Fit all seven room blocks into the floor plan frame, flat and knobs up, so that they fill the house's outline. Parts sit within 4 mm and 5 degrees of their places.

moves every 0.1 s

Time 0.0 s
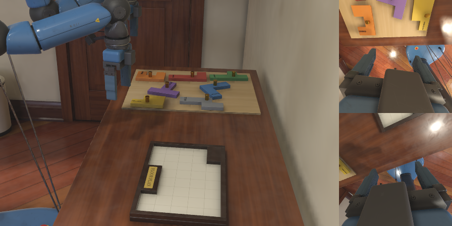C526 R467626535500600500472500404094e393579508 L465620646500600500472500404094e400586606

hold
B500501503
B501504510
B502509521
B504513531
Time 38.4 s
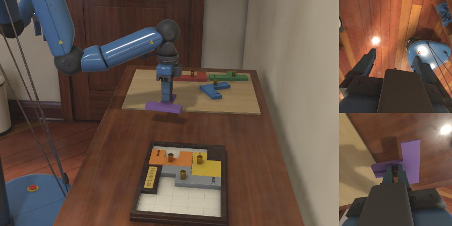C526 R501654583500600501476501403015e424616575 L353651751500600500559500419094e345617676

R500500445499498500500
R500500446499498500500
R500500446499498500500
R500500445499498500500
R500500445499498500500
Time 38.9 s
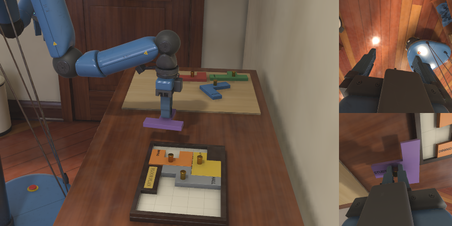C526 R501654553500600501479501402015e425616569 L353651751500600500559500419094e345617676

R501499445499498500500
R501499445499498500500
R501499445499498500500
R500500445499498500500
R500500445499498500500
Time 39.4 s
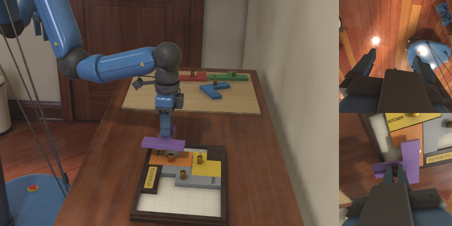C526 R501654523500600501483501401015e432613559 L353651751500600500559500419094e345617676

R500499445499498500500
R500499446499498500500
R501499446500498500500
R500499446500498500500
R500500451499498500500
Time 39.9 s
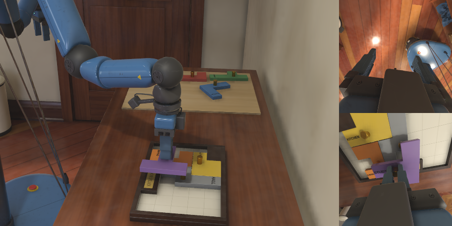C526 R501654493500600501487501401015e441606543 L353651751500600500559500419094e345617676

R500503459499498500500
R500508471
R500512483
R501514493
R501512498
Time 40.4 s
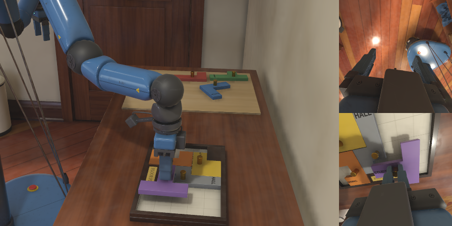C526 R501659479500600501489501401015e445600535 L353651751500600500559500419094e345617676

R500507500
hold
hold
hold
R500500501
R501501501499500500500
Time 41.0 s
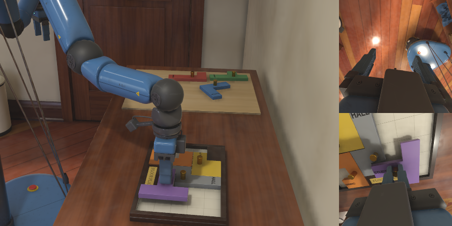C526 R501661479500600500489500401015e445600535 L353651751500600500559500419094e345617676

R501503501
R500504501
R499505501
R499505501
R499505501
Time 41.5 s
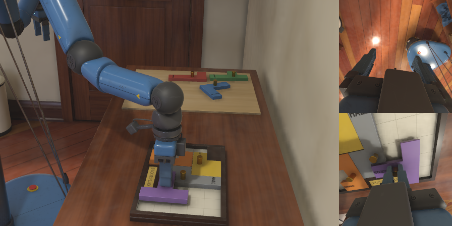C526 R501664479500600500489500401015e444601535 L353651751500600500559500419094e345617676

R499504500
R500504500
R500503500
hold
hold
R500501500500500501510
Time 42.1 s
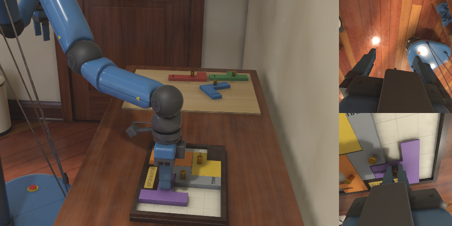C526 R501666479500600500489500401015e444601535 L353651751500600500559500419094e345617676

hold
hold
hold
hold
hold
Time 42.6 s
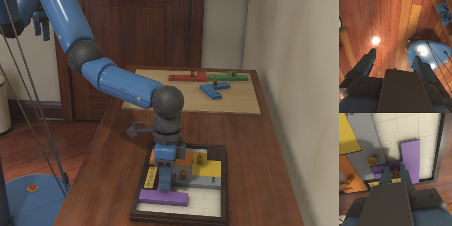C526 R501666479499600500489500401025e445601535 L353651751500600500559500419094e345617676

R500496500
R499485500
R500477502500500499503
R504478507
R509483516500501500500
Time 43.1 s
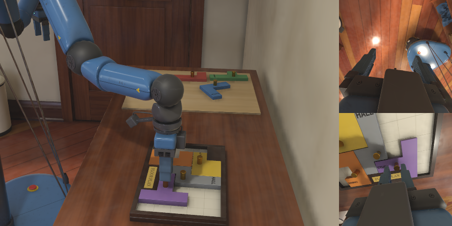C526 R502658481500600499489499401028e444602536 L353651751500600500559500419094e345617676

R515488529500502501500
R520490541500502501500
R524490550500503500500
R525490554501504500500
R524490556501504500500
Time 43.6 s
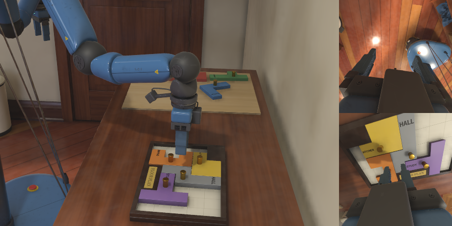C526 R512652504499600499484499401028e446605547 L353651751500600500559500419094e345617675

R523490556500503500500
R522490556500503500500
R521490556501504499500
R519490555501504499500
R517490555501503500500
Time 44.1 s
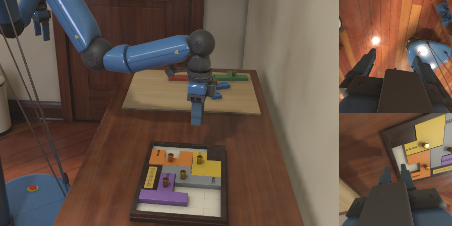C526 R524647535500600499477499403028e450606559 L353651751500600500559500419094e345617675

R516489556501503500500
R515489556500504500500
R513490555500504500500
R512490555501503500500
R511490555501503500500
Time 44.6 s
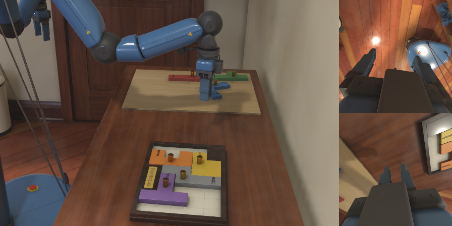C526 R532641566500600499470499404028e455604570 L353651751500600500559500419094e345617675

R510489555501504500500
R508490555501504500500
R506489555500503500500
R504490556500503500500
R504489556501504499500
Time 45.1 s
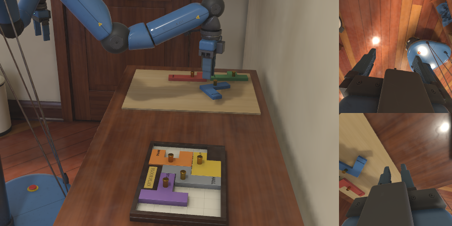C526 R535635597499600499464499407028e461600583 L353651751500600500559500419094e345617675

R502490555501504499500
R501489555500503500500
R499489554500503500500
R498490554501504500500
R496490555501504500500
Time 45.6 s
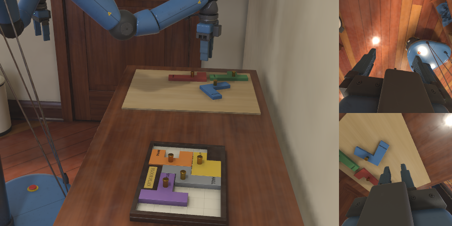C526 R535630627500600500457499410028e465593598 L353651751500600500559500419094e345617675

R495489555500504500500
R494489555500503500500
R493489554501503500500
R491489554501504500500
R490490553501504499500
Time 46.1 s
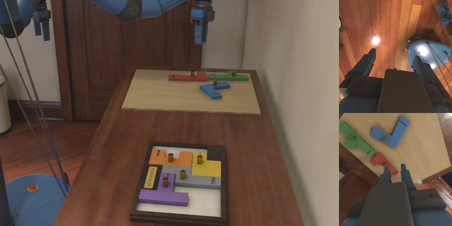C526 R531624658499600500451499413028e467581614 L353651751500600500559500419094e345617675

R489491548500503499500
R490492539500502500500
R494494526
R497497515501501500500
R498499506
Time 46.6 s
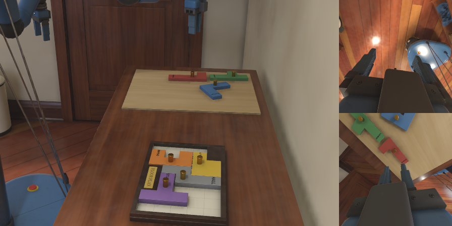C526 R527621676500600500447500415028e467571625 L353651751500600500559500419094e345617675

R499499501
hold
hold
hold
R500504500e500504500 L500504500e500504500
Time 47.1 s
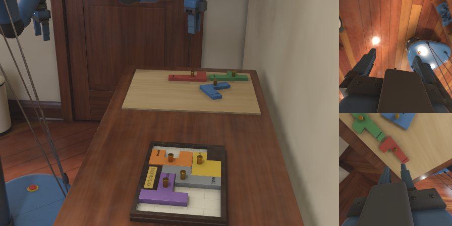C526 R527621677500600500447500415028e467571625 L353651751500600500559500419094e345617675

R500511500e500511500 L500510500e500511500
R500517499e500518500 L500517500e500518500
R500521500e500521500 L500521500e500521500
R500526500e500522500 L500526500e500522498
R500525500e500521500 L500525500e500521498
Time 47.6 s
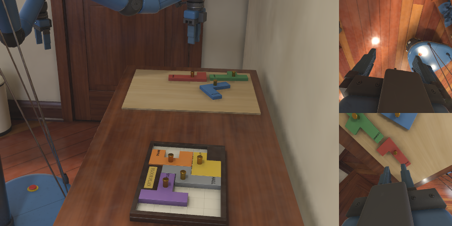C526 R527633677500600500447500415028e467580625 L353663751500600500559500419094e345626675

R500521500e500520500 L500521500e500520499
R500518500e500520500 L500519500e500520500
R500519500e500520500 L500519500e500520500
R500520500e500520500 L500519500e500520500
R500519500e500520500 L500519500e500520500
